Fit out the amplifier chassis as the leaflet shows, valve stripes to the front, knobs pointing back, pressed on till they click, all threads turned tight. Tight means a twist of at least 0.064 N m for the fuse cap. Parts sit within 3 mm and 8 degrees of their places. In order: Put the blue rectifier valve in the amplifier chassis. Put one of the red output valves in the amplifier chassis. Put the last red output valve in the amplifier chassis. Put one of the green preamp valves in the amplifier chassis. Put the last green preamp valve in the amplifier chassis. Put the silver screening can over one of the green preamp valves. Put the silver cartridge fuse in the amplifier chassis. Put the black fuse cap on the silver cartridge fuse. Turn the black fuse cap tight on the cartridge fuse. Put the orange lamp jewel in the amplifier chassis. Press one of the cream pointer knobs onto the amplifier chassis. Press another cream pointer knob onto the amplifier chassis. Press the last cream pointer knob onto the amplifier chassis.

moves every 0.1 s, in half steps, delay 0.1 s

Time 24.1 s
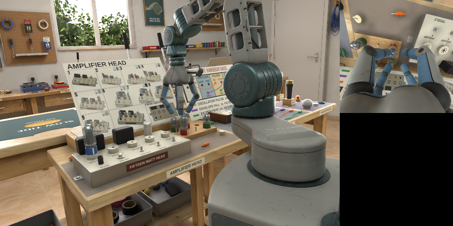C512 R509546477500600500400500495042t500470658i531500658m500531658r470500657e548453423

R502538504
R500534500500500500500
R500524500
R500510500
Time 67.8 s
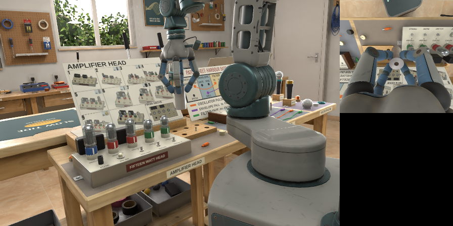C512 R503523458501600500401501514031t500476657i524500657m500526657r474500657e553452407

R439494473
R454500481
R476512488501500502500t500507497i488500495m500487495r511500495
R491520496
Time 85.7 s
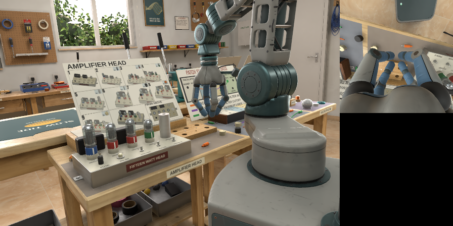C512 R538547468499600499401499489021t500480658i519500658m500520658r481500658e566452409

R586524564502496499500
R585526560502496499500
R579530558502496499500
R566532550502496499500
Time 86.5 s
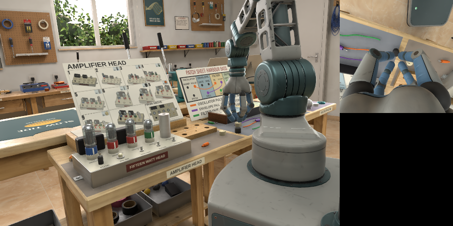C512 R563560486500600499401500485021t500480658i519500658m500520658r481500658e571454427

R499504498
hold
R498500501
hold
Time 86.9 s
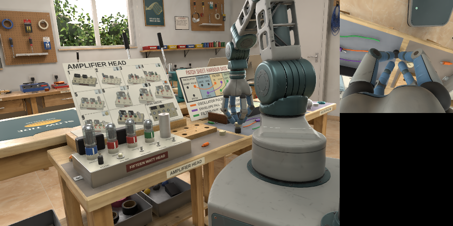C512 R563561486500600500401500485021t500480658i519500658m500520658r481500658e571454427

hold
hold
Rt500492500i508500500m500507500r492500500
hold
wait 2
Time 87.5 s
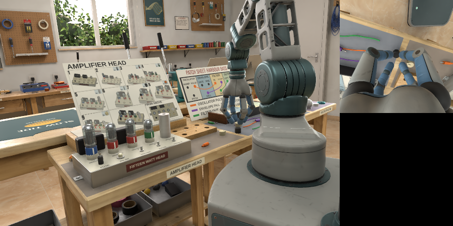C512 R563561486500600500401500485033t500473658i526500658m500526658r475500658e571454428

hold
hold
R500508500
R500520500
R500530500
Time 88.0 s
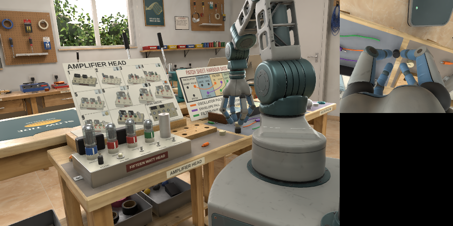C512 R563562486500600500401500485036t500472658i527500658m500527658r473500658e570454429

R500532500
R500530500
R500524500
R500514500
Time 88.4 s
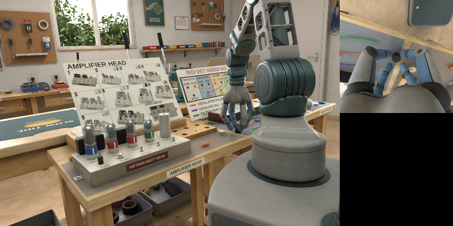C512 R563569486500600500401500485036t500472658i527500658m500527658r473500658e570456433

hold
R500500500
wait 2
Rt500505500i494500500m500494500r505500500
hold
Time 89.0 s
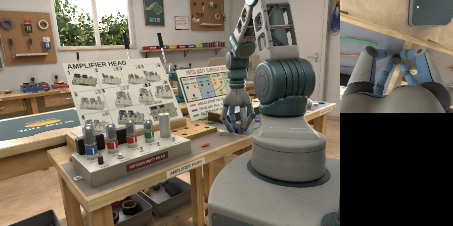C512 R563570486500600500401500485033t500473658i526500658m500526658r474500658e570456433

Rt500505500i494500500m500494500r505500500
Rt500505500i494500500m500494500r506500500
Rt500505500i494500500m500494500r505500500
Rt500505500i494500500m500494500r506500500
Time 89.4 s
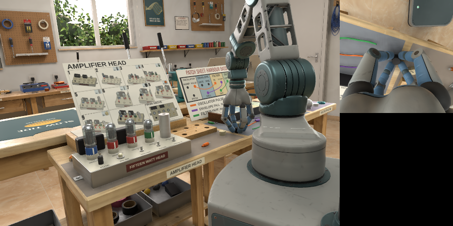C512 R563570486500600500401500485020t500480658i519500658m500519658r480500658e570456433

Rt500502499i496500498m500495498r504500498
Rt500507496i489500494m500489493r511500494
Rt500511494i483500490m500482490r517500491
Rt500512494i481500490m500481489r518500490
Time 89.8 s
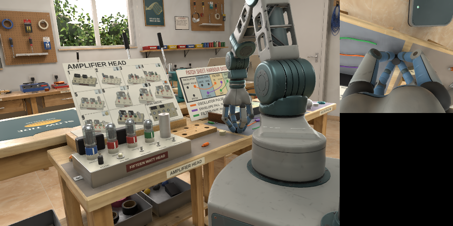C512 R563570486500600500401500485017t500481657i518500658m500517658r482500657e570456433

R498488496i482500490
R495468496
R479448486
R459436472
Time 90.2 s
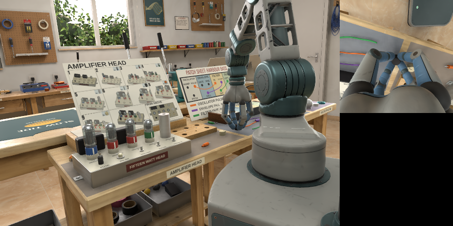C512 R562564485500600500401500485017t500482657i517500657m500517657r482500657e570454428

R440438457e494486436
R427448445
R419458443
R413468439
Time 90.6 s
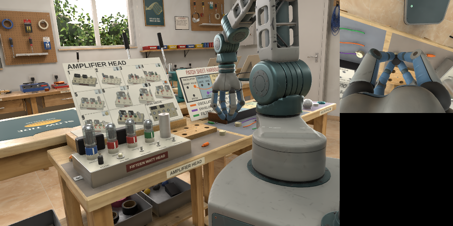C512 R547552474500600501401500485016t500482657i517500657m500517657r482500657e568452414

R412474437
R411478435
R411480435
R411482435
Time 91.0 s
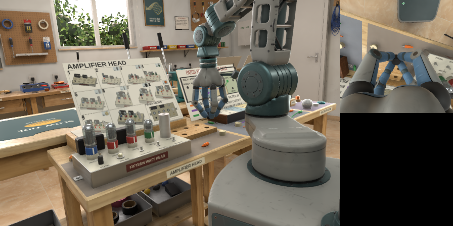C512 R528547461500600501401500485016t500482657i517500657m500517657r482500657e566452406

R411482435
R411484435
R411484435
R412482437
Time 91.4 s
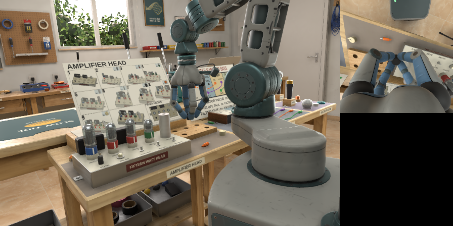C512 R510543447500600501401500485016t500482657i517500657m500517657r482500657e562453404

R412482437
R412482437
R412484437
R411484435
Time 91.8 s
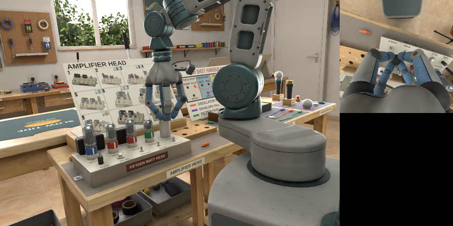C512 R491539433500600500401500485016t500482657i517500657m500517657r482500657e554453405

R411484435
R412486437
R412490437
R411496435
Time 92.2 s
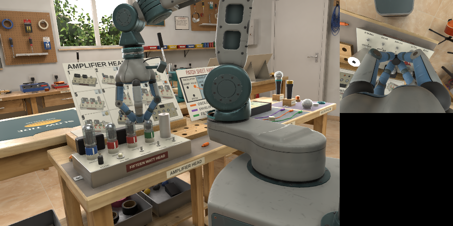C512 R472536419500600500401500485016t500482657i517500657m500517657r482500657e540452404

R412506437
R415518440
R429532449
R450546465
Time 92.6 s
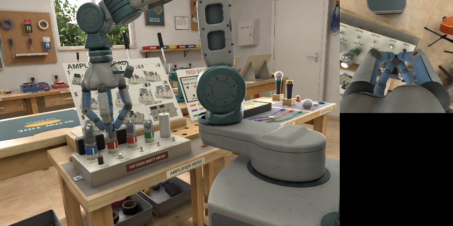C512 R454540406501600500401501485016t500482657i517500657m500517657r482500657e522452401

R473550482
R490542494
R500526500
hold
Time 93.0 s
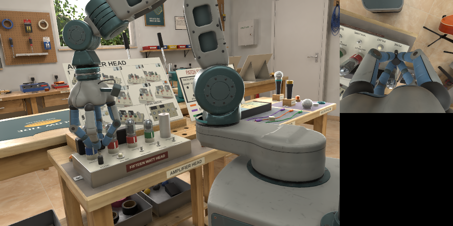C512 R451549404500600500401500485016t500482657i517500657m500517657r482500657e516453401

R501502502
hold
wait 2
R500508500t500510495i483500491m500483491r517500491
R500518500
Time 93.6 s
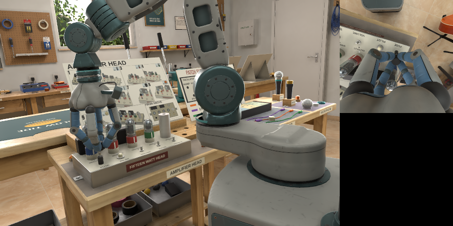C512 R451549404500600500401500485016t500482657i517500657m500517657r482500657e516453401

R500522500i484500491m500484492r516500492
R500520500t500509495r515500492
R500518500m500485492
R500514500t500509496
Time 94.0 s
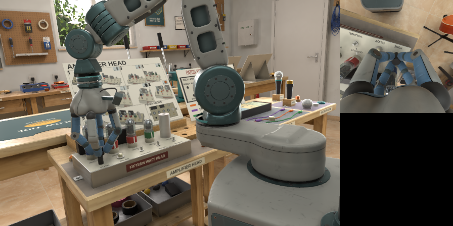C512 R451553404500600500401500485017t500481657i517500657m500517657r482500657e514453401

R501508502
R501504502500502500500
R501504502500514500500i485500492
R501504502500528500500
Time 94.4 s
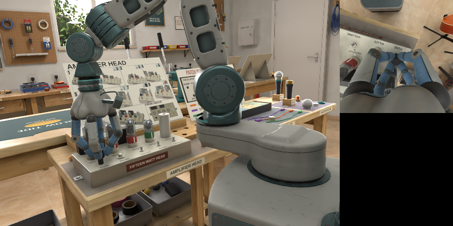C512 R451554404500600500401500487017t500481657i518500657m500517657r482500657e513453401

R501504502500534500500
R501504502499536498500e497502504
R500504500499536498500
R500504500500536500500
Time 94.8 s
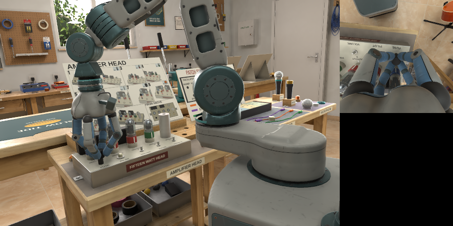C512 R451554404500600500401500511017t500481657i518500657m500517657r482500657e513453401

R500504500500536500500
R500504500503534501500
R502504499511522508500
R503504496521510514500
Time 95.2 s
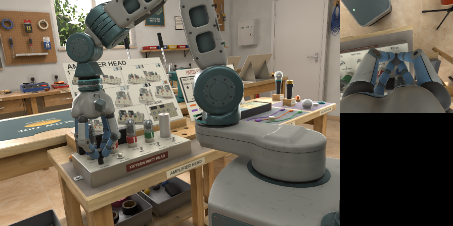C512 R451554404499600501406498535017t500481657i518500657m500517657r482500657e515453399

R504504495525508519500
R504506495526508520500
R504506498524510521500
R504506498525514523500
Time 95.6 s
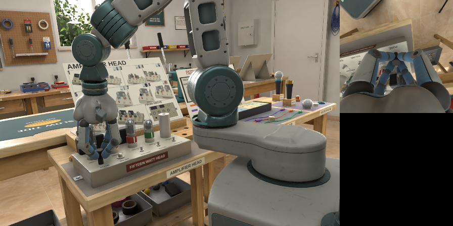C512 R451554403486597519410479539017t500482656i517500656m500518658r481500657e520452395

R504506498523516524500e505500488
R504506498520522526500e495500496
R503506501506546529500t500508497i487500494e490502503
R501504502488570533500e491504509
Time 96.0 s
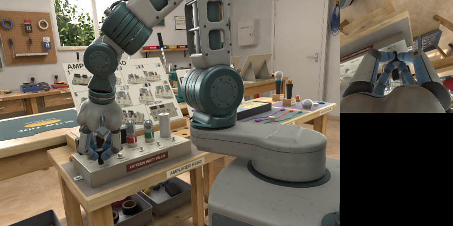C512 R451555403473590535422459547019t500482656i517500656m500520659r481500657e521452394

R499504503478582536500e495504512
R499504503475584535500t500507497i486500493m500481490
R499504503475584535500
R499504503476584537500i484501492m500480489r514501493
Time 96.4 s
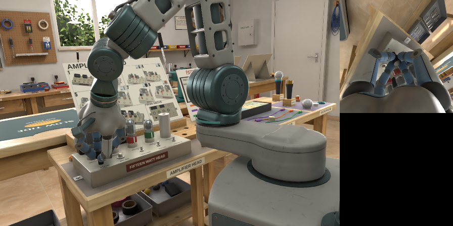C512 R451555403473589536474457586019t500482656i518500657m500520659r483500656e520452396

R499504503476584537500i484501492r513501494
R499502503474586538500e497502504
R499502503474586538500i483501491r511501495
R497502504474584538500t500507497i482501490r511501495
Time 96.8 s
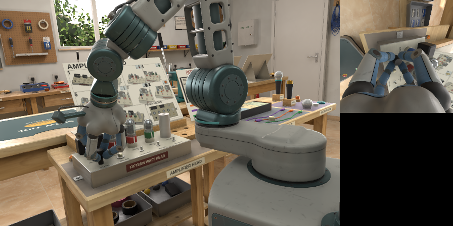C512 R452555403473589537539476589018t500482656i520500659m500519658r483500656e520452396

R496502502476584537500i481501490r511501496
R499502503477578534500i481501490r511501496
R497502504485550523500i481501490m501484492r511501496
Ri481501490m501485493r512501496
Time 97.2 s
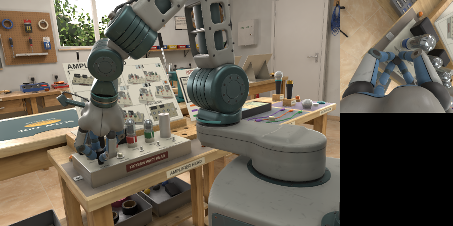C512 R452555403473589536584503555017t500481657i521500659m500517656r482500656e521452396

Rt500509496i480501489m501485493r512501495
R496502502501502502500i480501489m501485493r512501495
Ri480501489m501485493r512501495
Ri480501489m502485493r512501495
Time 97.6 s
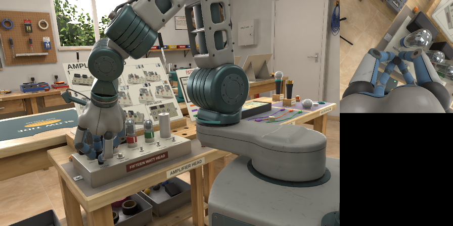C512 R452555403473589536586505551017t500481657i521500659m500517657r482500656e520452396

Rt500507497i485501492m501489495r509501496
Rt500502499i495500498m500496499r503500499
Rt500499500i501500500m500501500r499500500
Rt500497500i503500500m500503500r497500500
Rt500495499i505500499m500505499r495500500
R499502503t500494500i506500499m500507500r492500501
Ri504500499m500506500r492500501
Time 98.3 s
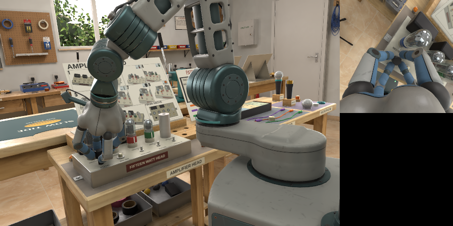C512 R451555403473589537586506551026t500477657i525500659m500521657r478500656e520452396

Ri501500499m500504501
R500500500503492496500r499500500
R500500500512460485500r502500500
R500500500523426470500
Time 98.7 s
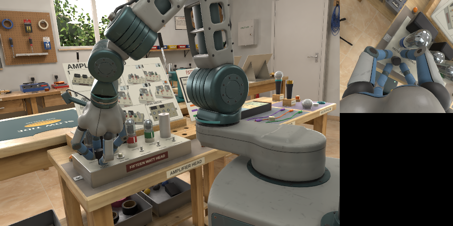C512 R451555404472589537583503556034t500473657i527500658m500526657r472500657e520452396

R500500500527410461500
R500502500529406460500
R500502500529404460500
R500500500529404460500
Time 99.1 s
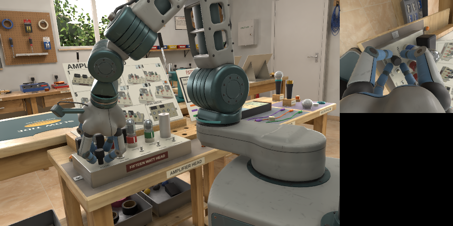C512 R451555403472589537528471591034t500473657i527500657m500526658r474500657e520452396

R499500498529406460500
R500500500529406460500
R500500500529406460500
R500500500529406460500
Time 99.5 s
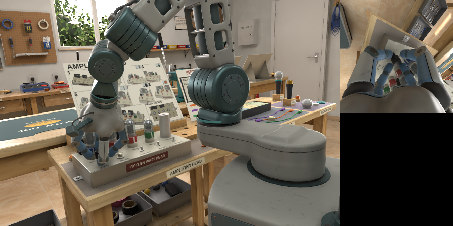C512 R451555403472589537455454577034t500473657i527500657m500526658r474500657e520452396

R500500500529406460500
R500500500529404460500
R501500502529404460500
R500500500529406460500
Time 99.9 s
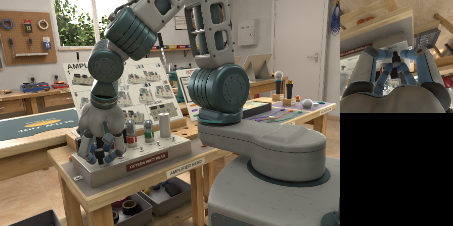C512 R451555403472589537408464516034t500473657i527500657m500526658r474500657e520452396

R500500500531406459500
R500500500531406459500
R500498500529406460500
R500498500529406460500
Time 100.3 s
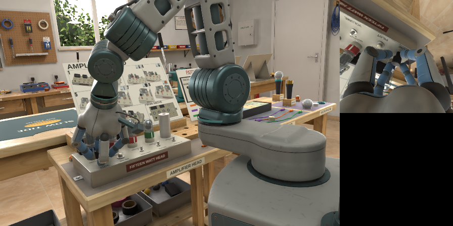C512 R451555403473589537415496447034t500473657i527500657m500526658r474500657e520453396

R500500500529404460500
R499502498529404460500
R500500500529406460500
R500500500529406460500
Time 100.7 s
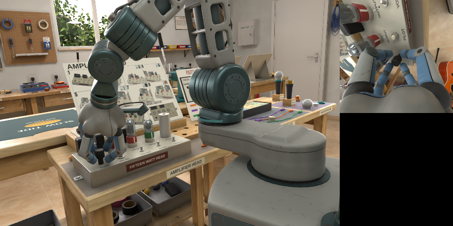C512 R451555403472589537473530408034t500473657i527500657m500526658r474500657e520453396

R500500500529406460500
R500500500529406460500
R500500500529406460500
R501500502529404460500
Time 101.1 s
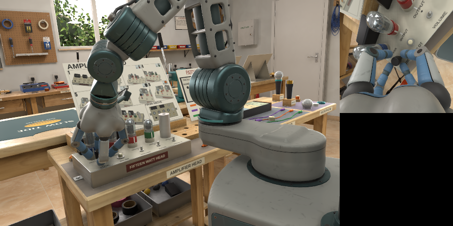C512 R451555403473589537547546424034t500473657i527500657m500526658r474500657e520453396

R501500502529404460500
R500500500527412464500
R500500500518444477500
hold
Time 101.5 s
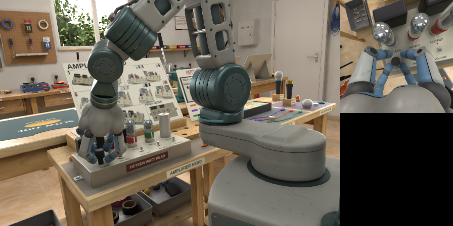C512 R451555403472589537591537480034t500473657i527500657m500526658r474500657e520453396

hold
hold
R500500500500500500500t500504500i495500500m500495500r504500500
hold
Rt500505500i495500500m500495500
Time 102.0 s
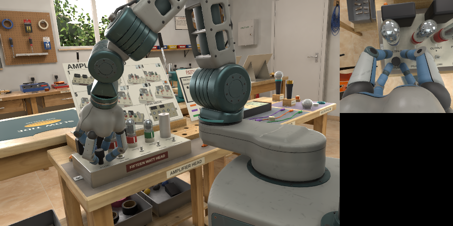C512 R451555404472589537592535484030t500475657i525500658m500524658r476500657e520453396

Rt500505500i495500500m500495500r504500500
Rt500505500i495500500m500495500r504500500
Rt500499500i495500500m500500499r499500500
R500500500t500502499i498500499m500497498r501500499
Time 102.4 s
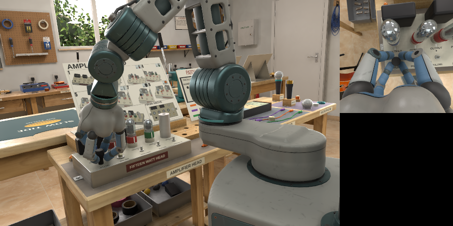C512 R451555403472589537592535484024t500479658i519500658m500521658r478500658e520453396

Rt500506497i492500496m500490495r509500496
Rt500510495i488500493m500485493r514500493
Rt500509496i488500494m500486494r513500494
R500498500494522510500
R500498500481560525500r512500495
R500498500473586536500t500509496i488500494m500486494r513500495
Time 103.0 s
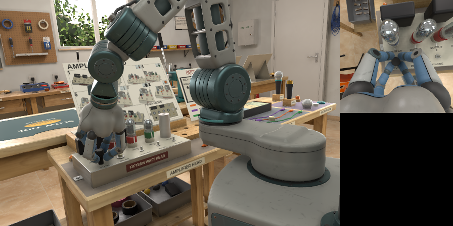C512 R451556404472589537588539472020t500480657i518500657m500520657r480500657e520453396

R499498498472594541500t500511495i487500493m500484493r515500493
R499500498472596541500t500512494i486500493m500482492r516500492
R497500499470598542500t500513494i486500493m500481491r516500492
R498500501470598542500
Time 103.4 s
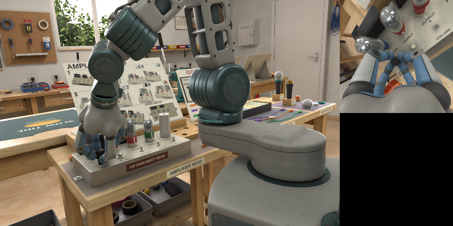C512 R452556403473589537535545418020t500480658i516500656m500519657r480500657e520452396

R498498501472596541500t500513493i487500494m499482491r517500491e502504504
R496498502472596541500
R496498502471596544500
R496498502471598544500
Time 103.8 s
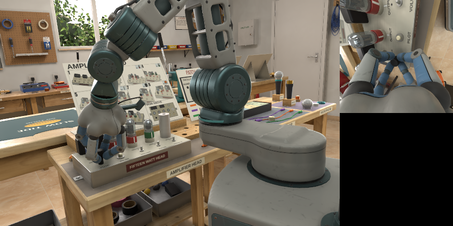C512 R452556403473589537460524412018t500482656i516500655m500519657r479500658e520453396

R496500502472598541500t500510495i488500495m499482491r519500489
R496500502472598541500m498482491r520500489
R497500504473596543500t500509496m498482491
R497500504473596543500i487500494m498482491r521500489
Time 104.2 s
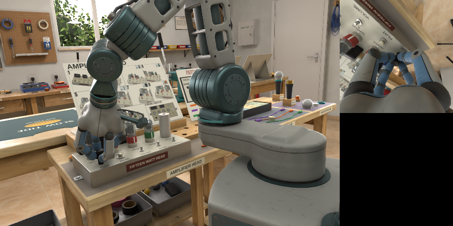C512 R452555403473589537409489460017t500483655i517500656m500519658r478500658e520453396

R497500504470596542500t500508497m498481490r522500488
R497502504470598542500i486500493m498480489r521500488
R498500505473598543500m498480489
R500500504472598541500m498480489r519500489
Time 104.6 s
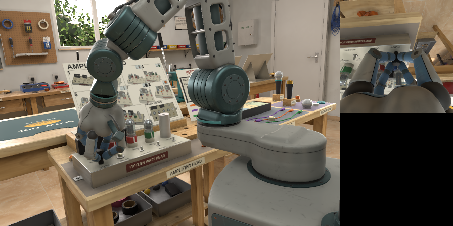C512 R451555403473589536414461533018t500483655i517500656m500520659r480500657e520453396

R500500504472596541500m498479488r518500490
R500502504473596543500m498479488r517500491
R499502503473598543500m498479488r516501492e500502504
R499502503472598541500t500508497i484501492m498478488r514501493
